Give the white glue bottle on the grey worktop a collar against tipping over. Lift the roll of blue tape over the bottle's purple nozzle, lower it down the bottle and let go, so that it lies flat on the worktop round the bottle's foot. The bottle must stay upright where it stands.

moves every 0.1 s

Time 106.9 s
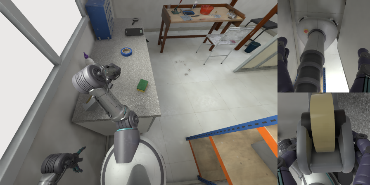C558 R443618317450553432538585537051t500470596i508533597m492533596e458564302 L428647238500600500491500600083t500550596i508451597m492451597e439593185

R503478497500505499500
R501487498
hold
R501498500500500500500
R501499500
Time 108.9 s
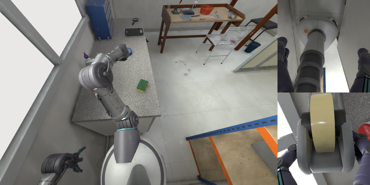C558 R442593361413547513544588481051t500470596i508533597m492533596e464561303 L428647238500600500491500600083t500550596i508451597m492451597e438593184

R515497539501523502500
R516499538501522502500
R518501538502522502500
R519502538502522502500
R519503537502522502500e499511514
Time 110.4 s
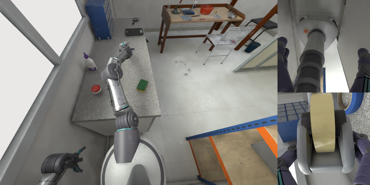C558 R469610421476540588511592462051t500470596i508533597m492533596e467586328 L428647238500600500491500600083t500550596i508451597m492451597e438593184

R500522528503508492500
R497517522503504493500
R496512515502501494500
R497505507
R499500502
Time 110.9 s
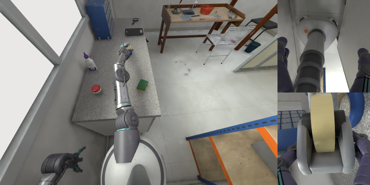C558 R468618430485540590518591463051t500470596i508533597m492533596e474601335 L428647238500600500491500600083t500550596i508451597m492451597e438593184

R500497500502500500500
hold
hold
R499504500501499498500
R498510501501498497500
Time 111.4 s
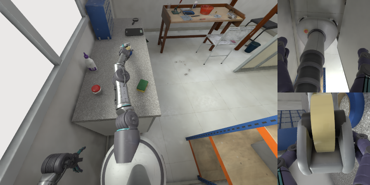C558 R468620430485540591520591464051t500470596i508533597m492533596e474602336 L428647238500600500491500600083t500550596i508451597m492451597e438593184

R498513501501498497500
R498512501
R499510500
R500507500
R500502499500500499500
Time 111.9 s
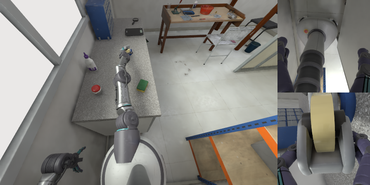C558 R467626431484540590522591464051t500470596i508533597m492533596e475606336 L428647238500600500491500600083t500550596i508451597m492451597e438593184

R501497498498499499500
R501494496496499499500
R501493494494499499500
R501492493494498498500
R502493492494498498500
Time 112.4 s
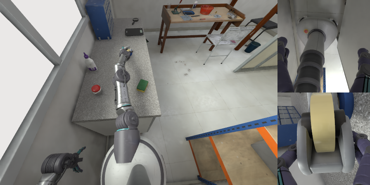C558 R468624428483549586526586456051t500470596i508533597m492533596e475603336 L428647238500600500491500600083t500550596i508451597m492451597e438593184

R502493491495499499500
R502494491496499499500
R501495491497499499500
R501496492497499499500
R501497495
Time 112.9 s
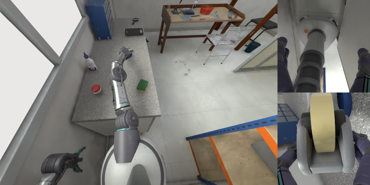C558 R468622424483555581529582450051t500470596i508533597m492533596e471597334 L428647238500600500491500600083t500550596i508451597m492451597e438593184

hold
hold
hold
R501497496499499500500
R502496492498499500500
R502496486497499499500
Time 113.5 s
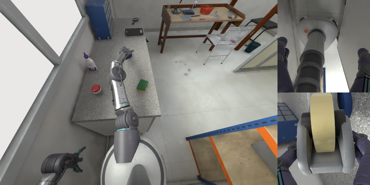C558 R469622422482557580529581449051t500470596i508533597m492533596e469595333 L428647238500600500491500600083t500550596i508451597m492451597e438593184

R502495481497498499500
R503495476497498499500
R504496472497498499500e484478484
R505497470497498499500e485480483
R505498469498498500500e488480482
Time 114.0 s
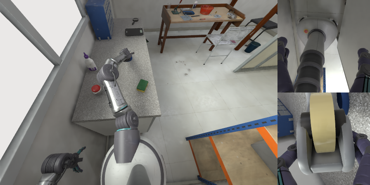C558 R471621410480561576533578446051t500470596i508533597m492533597e462584325 L428647238500600500491500600083t500550596i508451597m492451597e438593184

R505499468498498500500e490481482
R504499469498498500500
R504499472
R504500475499499500500
R503500480
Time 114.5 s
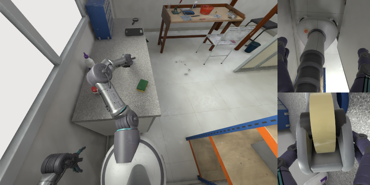C558 R473620395478562575534577446051t500470596i508533597m492533597e458575316 L428647238500600500491500600083t500550596i508451597m492451597e438593184

R502499486
R502496492
R502492496500501501500
R502486498501503504500
R502482498503504507500
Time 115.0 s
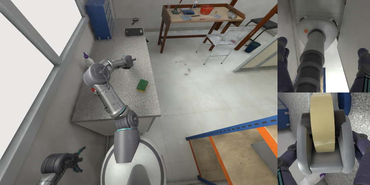C558 R474618391477562575531578445051t500470596i508533597m492533596e458572313 L428647238500600500491500600083t500550596i508451597m492451597e438593184

R502482498505505508500e500494494
R502485497505505507500e498496495
R502491498503503504500
R501495499
R501497499501500501500
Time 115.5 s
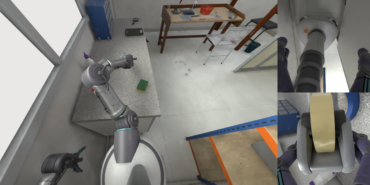C558 R475612390477556579520583447051t500470596i508533597m492533596e458570311 L428647238500600500491500600083t500550596i508451597m492451597e438593184

R500497499
R499497499502499500500
R494496498503495500500
R488495496503489501500
R481493493504483503500
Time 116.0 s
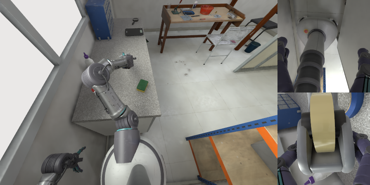C558 R472612390470554579523584451051t500470596i508533597m492533596e458569311 L428647238500600500491500600083t500550596i508451597m492451597e438593184

R476492490504478504500
R475491487504476504500
R476490484504476504500e508495498
R477490480503476504500
R478490478503476504500
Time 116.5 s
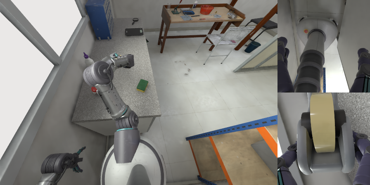C558 R458607382436547561535588468051t500470596i508533597m492533596e463566310 L428647238500600500491500600083t500550596i508451597m492451597e439593184

R479490475502476504500e501498498
R481491473501476503500e496500499
R483492470501476503500e500497497
R485491468501476503500
R487491466500476503500
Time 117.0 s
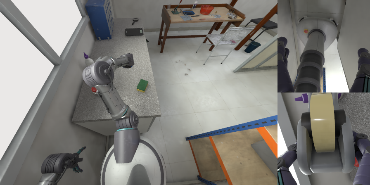C558 R448603366413542527540591487051t500470596i508533597m492533596e464564308 L428647238500600500491500600083t500550596i508451597m492451597e438593184

R488493465499476502500
R490494464499476501500
R493495463499476500500
R495496462499476500500
R496498462499476499500
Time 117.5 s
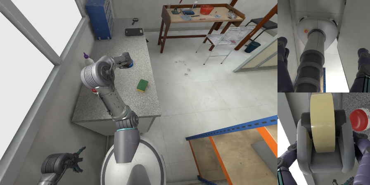C558 R443601346410542486542591503051t500470596i508533597m492533596e466561304 L428647238500600500491500600083t500550596i508451597m492451597e438593184

R498500462499476498500
R499503462499476497500
R500506463500476496500
R501509464500476495500e490501491
R501513465501476494500
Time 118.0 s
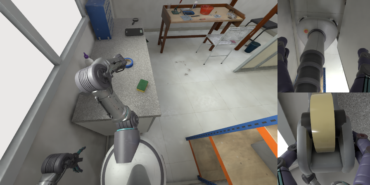C558 R443604326429548449543588522051t500470596i508533597m492533596e463559298 L428647238500600500491500600083t500550596i508451597m492451597e438593185

R499518466502477494500t500542479i500462486m500460486
R496523468503479493500
R494527472503480493500e488504492
R493529484503481498500e490508504
R493527496503482503500
